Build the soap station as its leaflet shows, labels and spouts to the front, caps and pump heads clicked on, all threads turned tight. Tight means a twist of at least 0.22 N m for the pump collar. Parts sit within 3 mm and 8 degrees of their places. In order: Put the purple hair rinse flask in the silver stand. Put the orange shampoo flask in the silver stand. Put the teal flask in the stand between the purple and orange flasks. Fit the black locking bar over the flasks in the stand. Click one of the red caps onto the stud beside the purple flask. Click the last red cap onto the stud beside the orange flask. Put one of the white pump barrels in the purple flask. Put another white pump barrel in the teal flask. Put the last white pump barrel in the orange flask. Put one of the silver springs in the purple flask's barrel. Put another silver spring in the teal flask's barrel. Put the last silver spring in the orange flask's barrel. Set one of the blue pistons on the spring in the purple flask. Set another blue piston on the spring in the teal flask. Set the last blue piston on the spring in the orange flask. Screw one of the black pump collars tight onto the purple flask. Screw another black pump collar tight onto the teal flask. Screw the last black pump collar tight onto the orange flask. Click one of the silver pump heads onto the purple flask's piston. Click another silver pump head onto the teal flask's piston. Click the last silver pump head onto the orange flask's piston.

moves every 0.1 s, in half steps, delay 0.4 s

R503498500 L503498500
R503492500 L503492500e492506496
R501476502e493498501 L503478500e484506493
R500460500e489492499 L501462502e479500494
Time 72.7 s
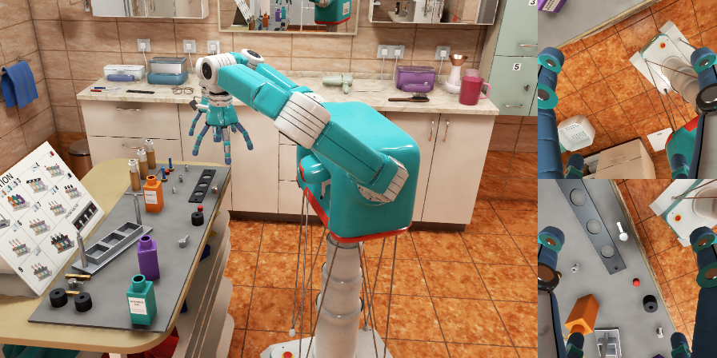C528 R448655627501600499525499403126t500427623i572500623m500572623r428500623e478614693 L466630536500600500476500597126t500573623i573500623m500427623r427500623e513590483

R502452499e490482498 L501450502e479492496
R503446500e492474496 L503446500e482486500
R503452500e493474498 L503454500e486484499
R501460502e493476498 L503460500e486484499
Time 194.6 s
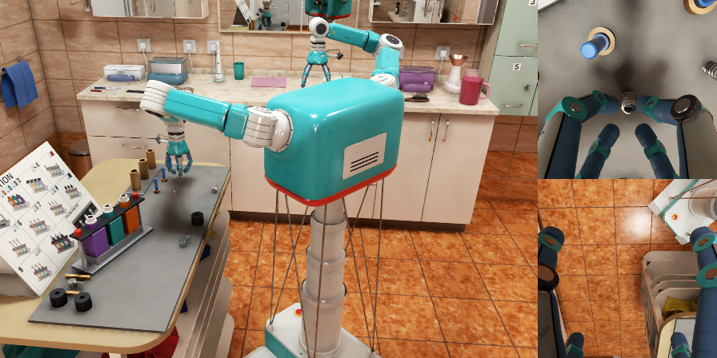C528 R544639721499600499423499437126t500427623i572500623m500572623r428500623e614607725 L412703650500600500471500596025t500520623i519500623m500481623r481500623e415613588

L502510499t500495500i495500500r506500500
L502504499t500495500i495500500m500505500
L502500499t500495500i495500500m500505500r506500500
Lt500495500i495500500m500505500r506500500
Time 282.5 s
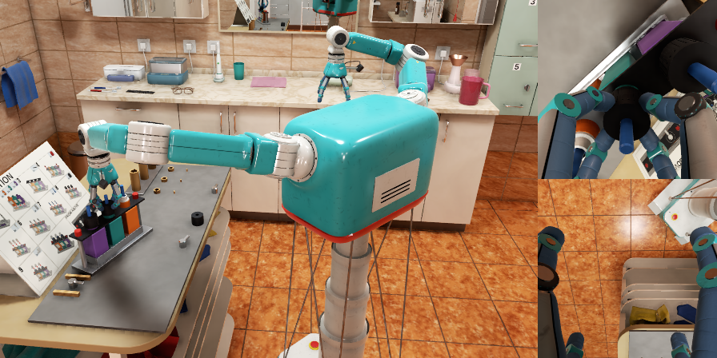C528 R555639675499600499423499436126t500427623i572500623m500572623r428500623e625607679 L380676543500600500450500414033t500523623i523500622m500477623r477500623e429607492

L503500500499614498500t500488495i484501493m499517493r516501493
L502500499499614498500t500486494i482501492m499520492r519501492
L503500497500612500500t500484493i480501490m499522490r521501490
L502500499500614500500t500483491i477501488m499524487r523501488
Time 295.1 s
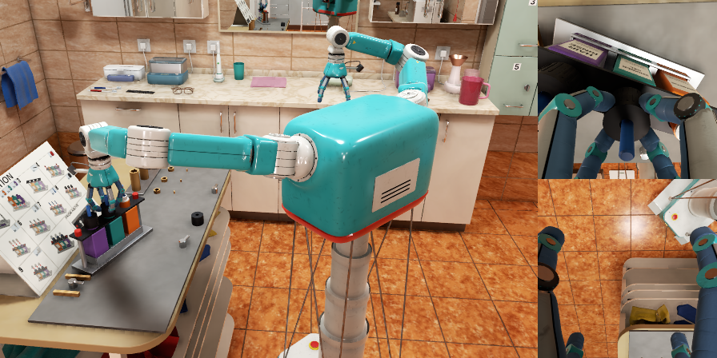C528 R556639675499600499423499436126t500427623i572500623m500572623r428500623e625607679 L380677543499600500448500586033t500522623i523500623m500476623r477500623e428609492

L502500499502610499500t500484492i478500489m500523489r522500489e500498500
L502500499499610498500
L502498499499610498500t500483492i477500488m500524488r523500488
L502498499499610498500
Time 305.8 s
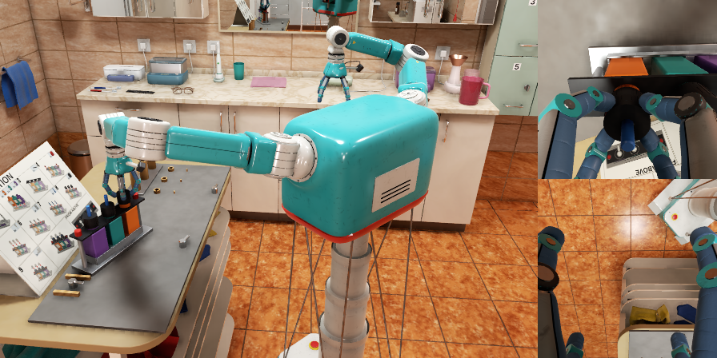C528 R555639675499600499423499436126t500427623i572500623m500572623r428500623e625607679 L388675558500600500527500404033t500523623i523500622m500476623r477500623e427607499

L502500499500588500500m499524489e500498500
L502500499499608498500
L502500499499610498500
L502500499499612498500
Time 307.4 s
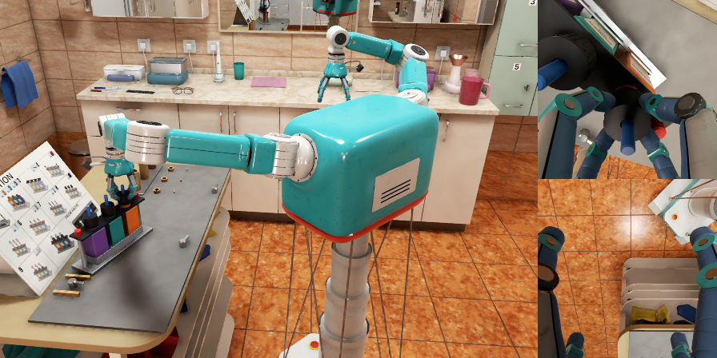C528 R556639675499600499423499436126t500427623i572500623m500572623r428500623e625607679 L388676558500600500417500556033t500522623i523500622m500477623r477500623e426610499

L502502499499610498500i477501488m499524488r524501487
L503502497500610500500t500483492i477501488m499524488r524501487
L502502499500612500500i477501488m499524488r524501487
L502502499499612498500m498524489r524501488e502500499
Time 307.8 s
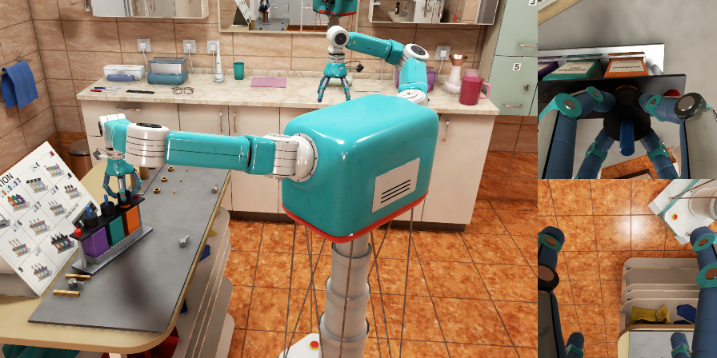C528 R556639675499600499423499436126t500427623i572500623m500572623r428500623e625607679 L388676558500600500486500599033t500522623i523500622m500476623r477500623e426611498

L502502499499612498500m498524489r524501488
L502502499499612498500m498524489r524501488
L502502496499612498500i477501488m498524488
L500502497499612498500i477501488m498524488
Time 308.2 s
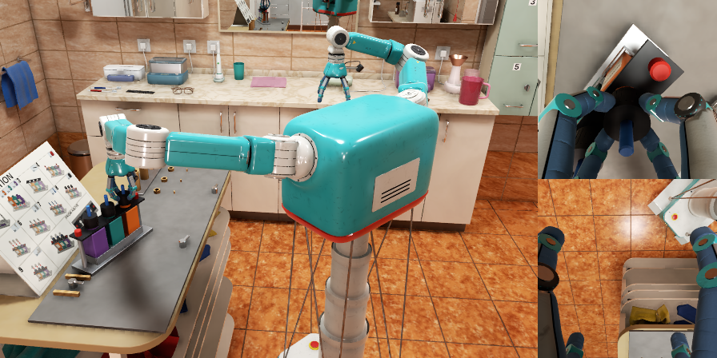C528 R556639675499600499423499436126t500427623i572500623m500572623r428500623e625607679 L388676558499600500564500577032t500522623i523500622m500476623r477500623e426612498

L502502499499612498500i477501488m498524488
L502502499500610500500i477501488m498524488r524501487e500498500
L502502499500606500500t500487494i483501492m499519492r519501491
L502500499499566498500t500495498i494500498m500507498r507500498
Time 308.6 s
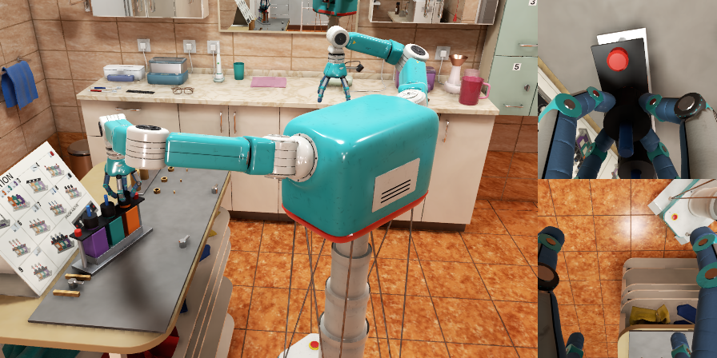C528 R556639675499600499423499436126t500427623i572500623m500572623r428500623e625607679 L388677558499600500600501504032t500522623i523500622m500476623r477500623e426612498

L502500499499522498500t500501500i501500500m500499500r499500500
Lt500502500i502500500m500498500r498500500
Lt500503500i503500500m500497500r497500500
Lt500504500i504500500m500497500r497500500
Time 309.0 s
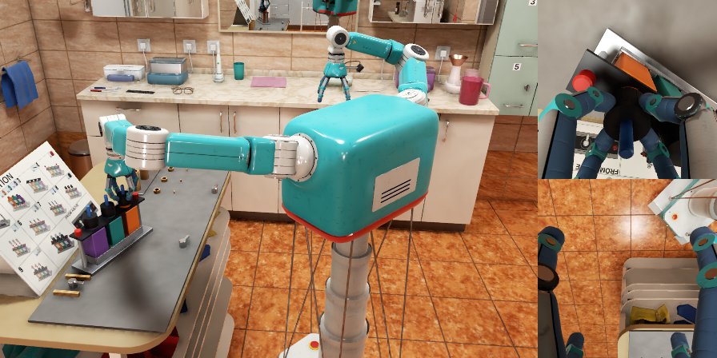C528 R556639675499600499423499436126t500427623i572500623m500572623r428500623e625607679 L388677558499600500571501429033t500522623i523500622m500476623r477500623e426612497

Li503500500m500497500
Li501500500
Lt500501500i501500500r499500500
Lt500501500r499500500
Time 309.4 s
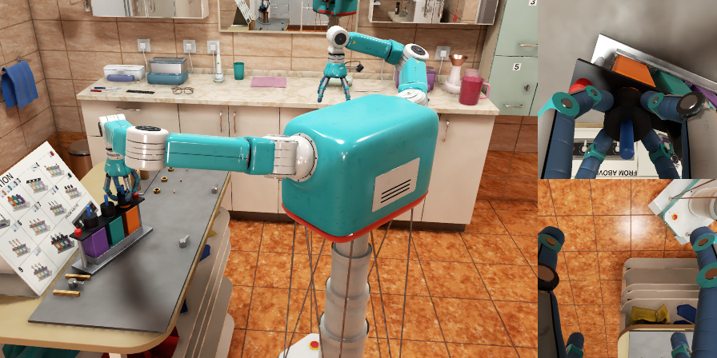C528 R556639675499600499423499436126t500427623i572500623m500572623r428500623e625607679 L388677558500600500564500423038t500525623i525500622m500474623r474500623e426612498

L500496500500496500500i501500501
L500492500500480500500
L502488499500460500500
L502488499501428502500
L502490499501402502500
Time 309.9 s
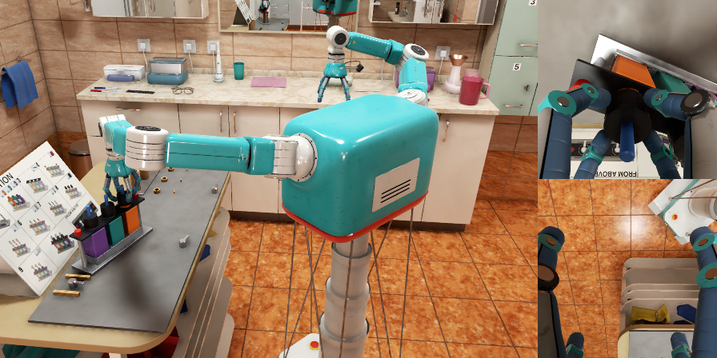C528 R555639675499600499423499436126t500427623i572500623m500572623r428500623e625607679 L388677558500600500564500423044t500528623i528500622m500471623r472500623e426613498

L500494497500390500500
L500496497500386500500
L502498499501386502500e501492502
L502496499501388502500
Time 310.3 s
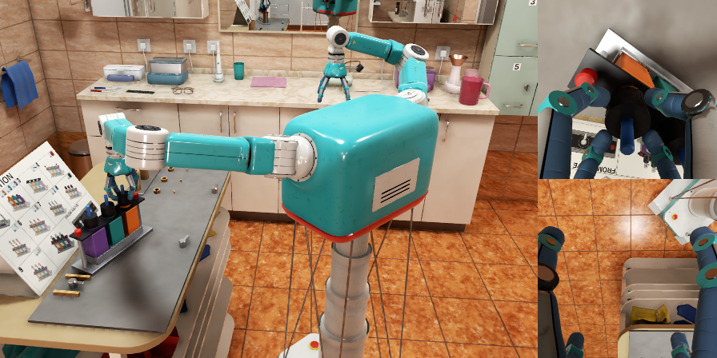C528 R555639675499600499423499436126t500427623i572500623m500572623r428500623e625607679 L388676558500600500584500446045t500529623i529500623m500471623r471500623e426612497

L502496499500388500500
L502498499500386500500
L500498500501388502500
L500496500501388502500
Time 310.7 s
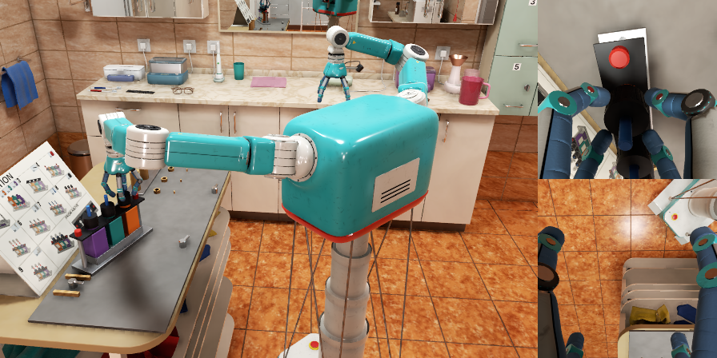C528 R555639675499600499423499436126t500427623i572500623m500572623r428500623e625607679 L388675558500600500596500527045t500529623i529500623m500471623r471500623e426611498

L502496499500388500500e499492506
L502498499500388500500
L502498499501386502500
L500498497500388500500
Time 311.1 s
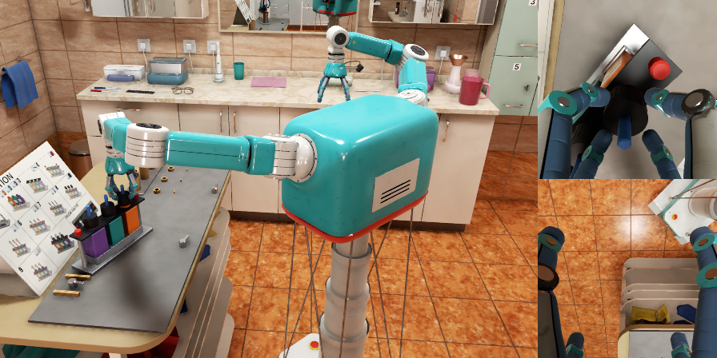C528 R555639675499600499423499436126t500427623i572500623m500572623r428500623e625607679 L388675558500600500543500590045t500529623i529500623m500471623r471500623e426611498

L500496497500388500500
L502496499500386500500
L502496499500386503500e501492502
L502498499498386501500
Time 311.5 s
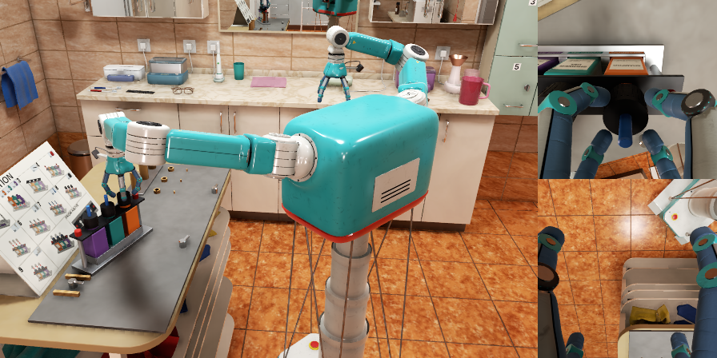C528 R555639675499600499423499436126t500427623i572500623m500572623r428500623e625607679 L388675558500600500461500592045t500529623i529500623m500471623r471500623e426610498

L502498499500388500500
L500498500501388502500
L500498500501388502500
L502496499501388502500e501492502
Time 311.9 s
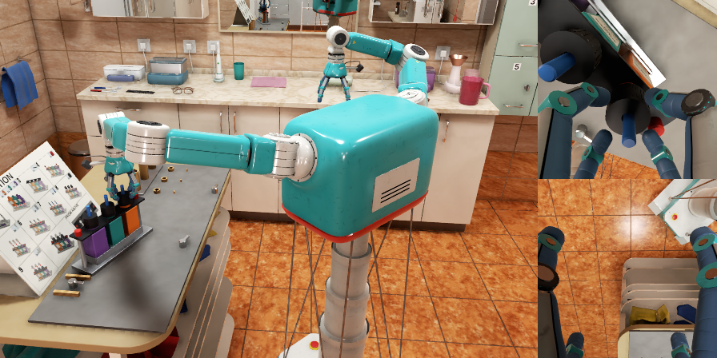C528 R555639675499600499423499436126t500427623i572500623m500572623r428500623e625607679 L388675558500600500405500532045t500529623i529500623m500471623r471500623e427609498

L502496499500386500500
L502498499500388500500
L500502497500388500500
L500504497501390502500t500496500i495500500m500504500r504500500
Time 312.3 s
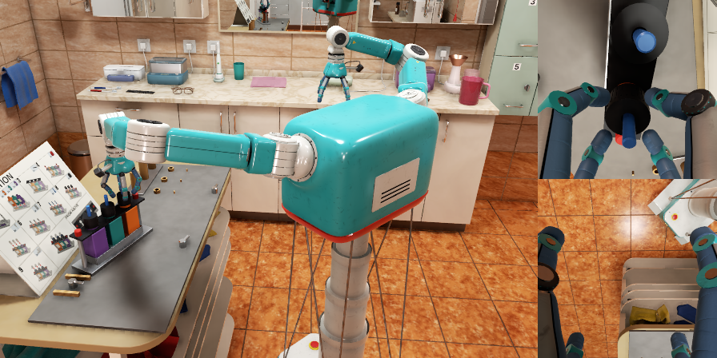C528 R555639675499600499423499436126t500427623i572500623m500572623r428500623e625607679 L388675558500600500413500450045t500529623i529500623m500471623r471500623e427609498

L502506499501416502500t500495500i494500500m500505500r505500500
L502506499500444500500t500495500m500505500r505500500
L502504499500470500500t500495500i494500500m500505500r505500500
Lt500499499i498500499m500501499r502500499
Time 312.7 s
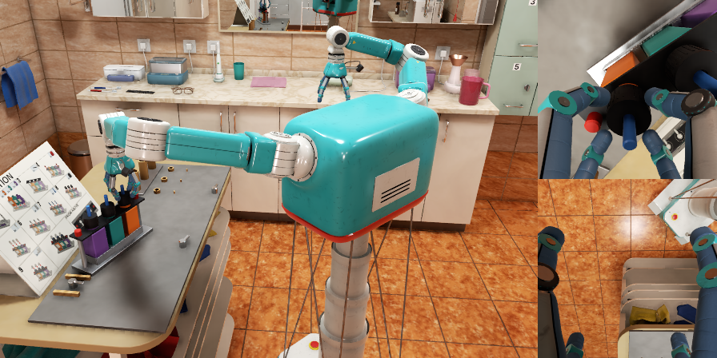C528 R555639675499600499423499436126t500427623i572500623m500572623r428500623e626607679 L388675558500600500481500402045t500529623i529500623m500471623r471500623e427608499

Lt500493497i489500495m500510496r511500496
Lt500487494i480500490m500519491r520500491
Lt500483492i475500487m500525488r525500487
hold
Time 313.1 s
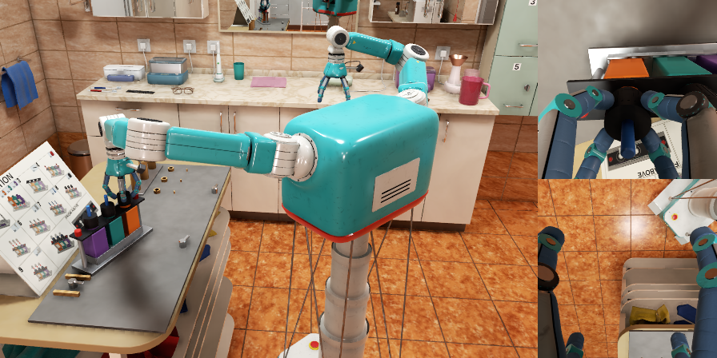C528 R556639675499600499423499436126t500427623i572500623m500572623r428500623e626607679 L388677558500600500527500404036t500525623i524500624m500475624r475500624e427608499

Lm500523489r524500488
L500496500500508500500
L500498500500546500500e501496502
L502498499500588500500
